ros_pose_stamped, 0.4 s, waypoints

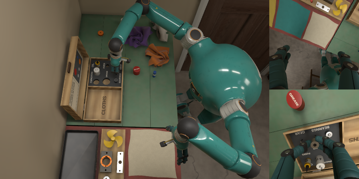R 531 -269 846, 0 -1 -100, 50 87 0, 10, tips 0 -15 145, 12 11 146, -12 13 147. L 445 297 1095, 0 0 -100, 0 -100 0, 126, tips 0 75 145, 12 -74 147, -12 -74 147. Base. Camera 722 465 2126, -17 -40 -90, -95 32 4
right_pose: {position: {x: 0.5311, y: -0.2688, z: 0.8456}, orientation: {x: 0.256, y: 0.967, z: -0.002, w: 0.001}}
right_gripper: {position: 0.0099}
right_thumb: {thumb_x: 0.0000, thumb_y: -0.0148, thumb_z: 0.1450}
right_index: {index_x: 0.0115, index_y: 0.0109, index_z: 0.1460}
right_middle: {middle_x: -0.0115, middle_y: 0.0135, middle_z: 0.1467}
left_pose: {position: {x: 0.4447, y: 0.2974, z: 1.0952}, orientation: {x: -1.000, y: 0.000, z: 0.000, w: 0.000}}
left_gripper: {position: 0.1261}
left_thumb: {thumb_x: 0.0000, thumb_y: 0.0751, thumb_z: 0.1454}
left_index: {index_x: 0.0115, index_y: -0.0741, index_z: 0.1465}
left_middle: {middle_x: -0.0115, middle_y: -0.0741, middle_z: 0.1465}
base: {forward: 0.0000, left: 0.0000, turn_left: 0.000}

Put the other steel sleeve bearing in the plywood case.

right_pose: {position: {x: 0.5316, y: -0.2673, z: 0.8272}, orientation: {x: 0.256, y: 0.967, z: -0.002, w: 0.001}}
right_gripper: {position: 0.0006}
right_thumb: {thumb_x: 0.0000, thumb_y: -0.0001, thumb_z: 0.1390}
right_index: {index_x: 0.0115, index_y: 0.0008, index_z: 0.1420}
right_middle: {middle_x: -0.0115, middle_y: 0.0004, middle_z: 0.1417}
left_pose: {position: {x: 0.4447, y: 0.2974, z: 1.0952}, orientation: {x: -1.000, y: 0.000, z: -0.001, w: 0.000}}
base: {forward: -0.0001, left: 0.0001, turn_left: 0.000}
